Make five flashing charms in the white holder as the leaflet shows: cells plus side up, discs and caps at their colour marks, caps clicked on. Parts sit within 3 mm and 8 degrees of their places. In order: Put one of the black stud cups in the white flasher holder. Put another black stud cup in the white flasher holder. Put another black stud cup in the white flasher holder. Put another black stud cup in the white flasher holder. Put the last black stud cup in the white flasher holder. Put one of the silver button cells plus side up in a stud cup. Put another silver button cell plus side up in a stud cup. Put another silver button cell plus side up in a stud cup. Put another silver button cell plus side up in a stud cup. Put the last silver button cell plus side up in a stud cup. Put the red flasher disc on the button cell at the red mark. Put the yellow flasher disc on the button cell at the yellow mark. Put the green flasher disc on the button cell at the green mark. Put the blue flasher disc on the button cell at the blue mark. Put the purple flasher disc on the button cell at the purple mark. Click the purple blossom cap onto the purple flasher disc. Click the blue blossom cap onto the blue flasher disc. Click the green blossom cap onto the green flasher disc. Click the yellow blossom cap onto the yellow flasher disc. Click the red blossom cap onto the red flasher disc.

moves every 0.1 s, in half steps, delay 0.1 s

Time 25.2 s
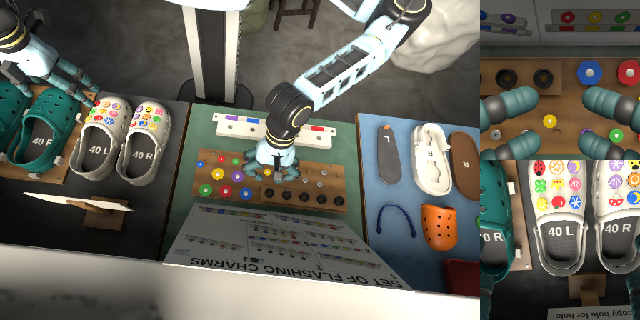C569 R410619329500600500599500484112t519434631i519566631m481566631r481434631e363575389 L524649291496594467401500512026t519521608i519479608m481479608r481521608e583590360

L519544461i500499500m500499500e480512482
L514542468e481510484
L508536479498498501500
L504534491
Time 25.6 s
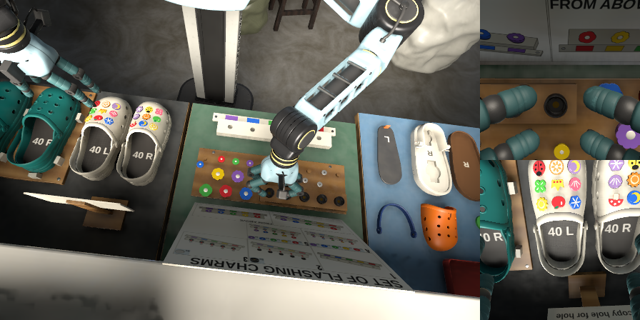C569 R410619329500600500599500484112t519434631i519566631m481566631r481434631e363575389 L528658283496594466401500512029t519522609i519477609m481477609r481523609e581592357

L502530499
L501526502
L501516502
hold
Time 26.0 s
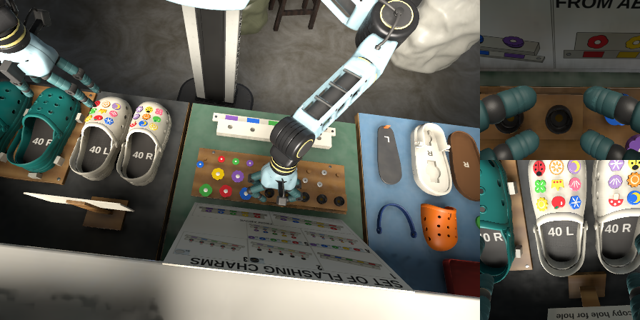C569 R410619329500600500599500484112t519434631i519566631m481566631r481434631e363574389 L529663281496594466401500511029t519522609i519477609m481477609r481523609e580594357

hold
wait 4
L499496503
hold
hold
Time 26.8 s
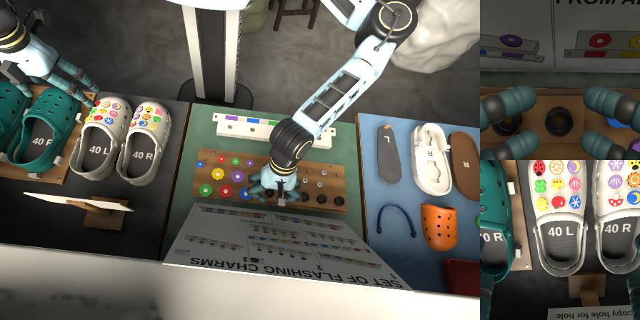C569 R410619329500600500599500484112t519434631i519566631m481566631r481434631e363574389 L529665281496594466401500511029t519522609i519477609m481477609r481523609e580594357

hold
L501516502
L501532502
L501538502
L501530502
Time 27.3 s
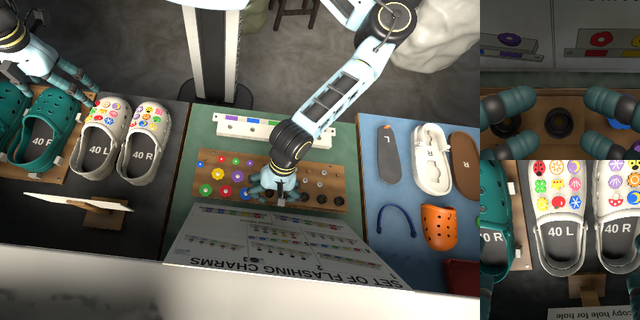C569 R409619329500600500599500484112t519434631i519566631m481566631r481434631e363574389 L529667281496594466401500511029t519522609i519477609m481477609r481523609e579595356

L499516503
hold
L499502503
hold
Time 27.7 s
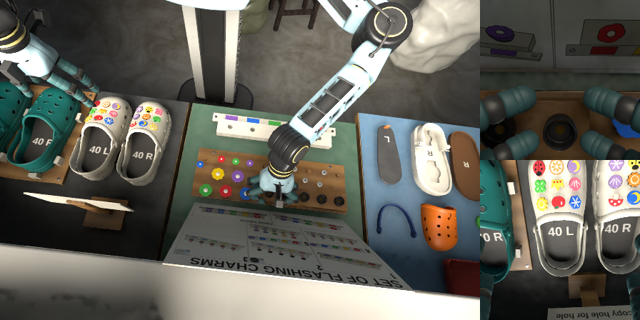C569 R410619329500600500599500484112t519434631i519566631m481566631r481434631e363574389 L529671281496594466401500511029t519522609i519477609m481477609r481523609e579596356

hold
L500500500t500494500i500506500m500506500r500494500
Lt500496500i500503500m500503500r500497500
Lt500498498i500504498m500504498r500496498
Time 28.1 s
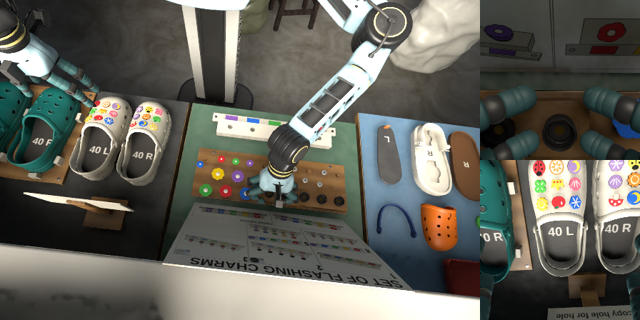C569 R409619329500600500599500484112t519434631i519566631m481566631r481434631e363574389 L529671281496594466401500511026t519521609i519478609m481478609r481522609e578596356

Lt500495500i500505500m500505500r500495500
hold
Li500504501m500499501r500501501
Lt500496500i500504500
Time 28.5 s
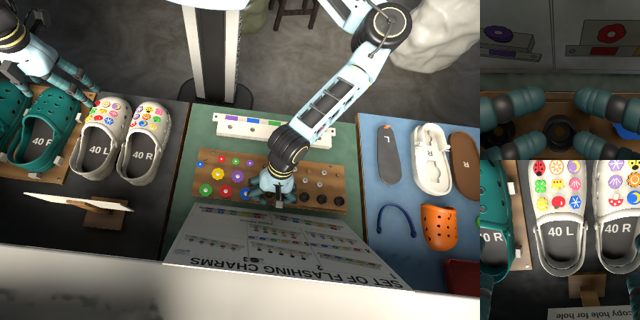C569 R409619329500600500599500484112t519434631i519566631m481566631r481434631e363574389 L529671281496594466401500511017t519516608i519483608m481483608r481517609e578596356

Lt500500499i500501499m500502499r500498499
Lt500499499i500502498m500505498r500494498
L501496502
L499480503t500499499r500496498
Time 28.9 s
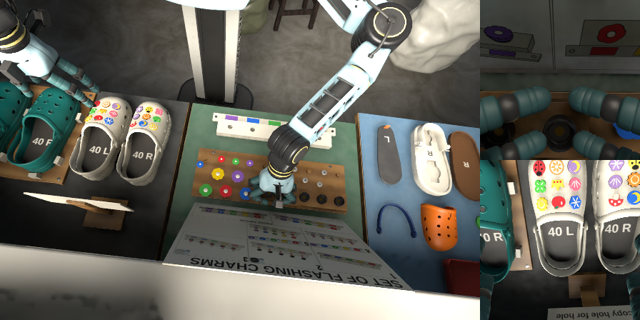C569 R409619329500600500599500484112t519434631i519566631m481566631r481434631e363574389 L529671281496594466401500511010t519513608i519487608m481483608r481517609e578596356

L496464509t500499499i500502499m500505498r500496498
L483454534
L467458562i500501500
L455472585
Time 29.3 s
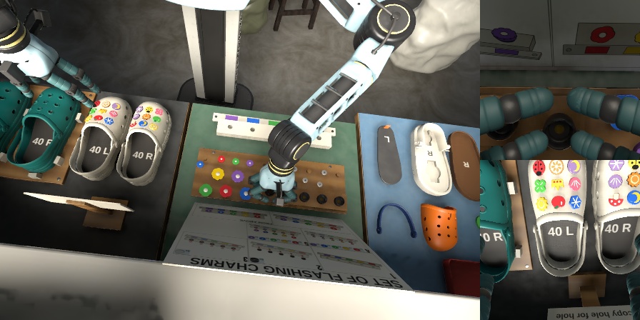C569 R410619329500600500599500484112t519434631i519566631m481566631r481434631e363574389 L528667282496594466401500511007t519512607i519488607m481484609r481516609e580595357

L450486595502500499500
L447496599
L447500602e504496502
L447500602
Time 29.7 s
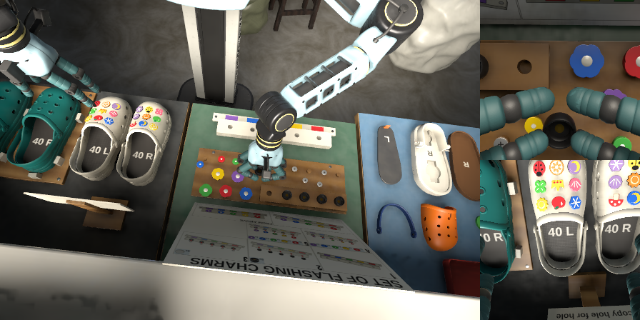C569 R409619329500600500599500484112t519434631i519566631m481566631r481434631e363574389 L520663297496594465401500511007t519512607i519489607m481484609r481516609e583594360

L447498602
L447500602
L447500602
L447504602
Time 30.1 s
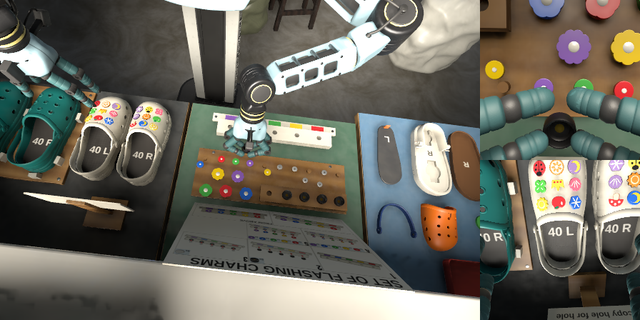C569 R409619329500600500599500484112t519434631i519566631m481566631r481434631e363575389 L511663314496594465401500511007t519512607i519489607m481484609r481516609e583594359

L448508596
L460518577
L474526553
L487522529
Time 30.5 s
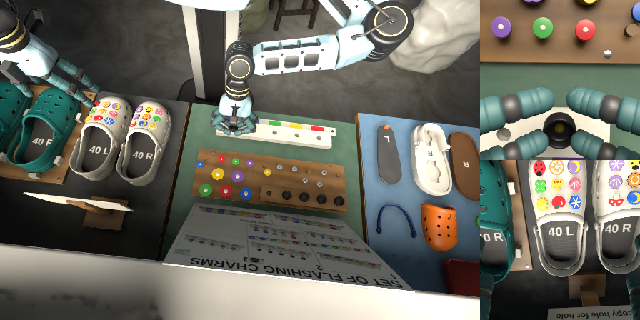C569 R409619329500600500599500484112t519434631i519566631m481566631r481434631e363575389 L503664329497594466401500511007t519512607i519489607m481484609r481516609e579597356

hold
hold
L499500503
hold
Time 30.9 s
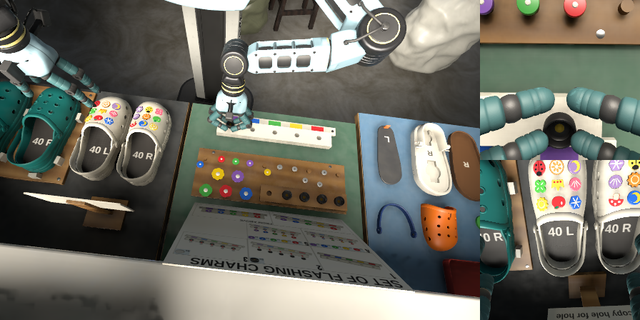C569 R409619329500600500599500484112t519434631i519566631m481566631r481434631e363575389 L501667334496594466401500511007t519512607i519489607m481484609r481516609e577599355

L501500502502500499500
L500506500513500499500
L502510499524500497500
L500508500524500497500
L500504500
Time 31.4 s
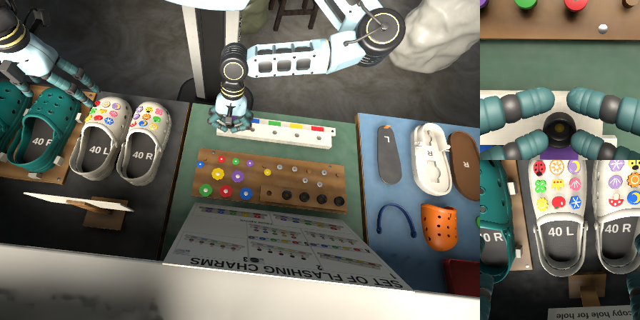C569 R409619329500600500599500484112t519434631i519566631m481566631r481434631e363575389 L501668334498597474401501511007t519512607i519489607m481484609r481516609e576599355

hold
hold
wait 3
L501502502
L501508502
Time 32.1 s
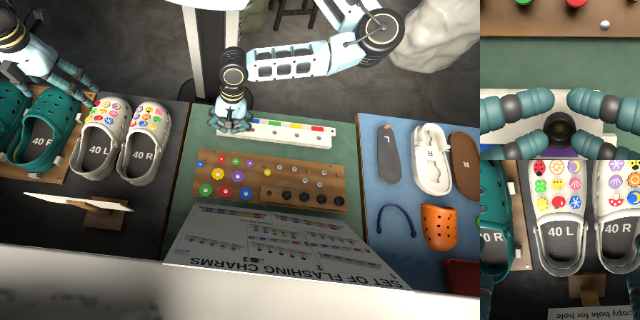C569 R409619329500600500599500484112t519434631i519566631m481566631r481434631e363575389 L501669334498598478401500511007t519512607i519489607m481484609r481516609e576599354

L501516502
hold
hold
hold
